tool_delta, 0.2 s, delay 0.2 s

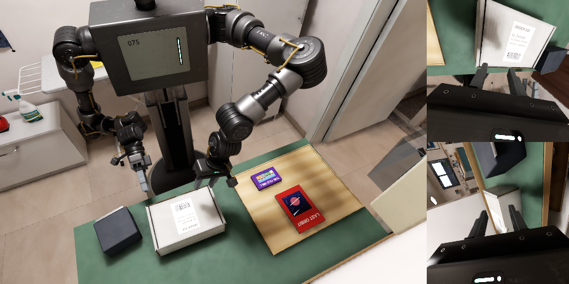R -257 799 411, 32 43 -85, -14 91 40, 46. L -43 742 393, -32 94 -12, -88 -34 -32, 44. Base. Camera 1755, -1 79 61, 100 2 0

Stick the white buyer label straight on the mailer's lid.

R566465495500500500504 L513424444500500500506 B500500500
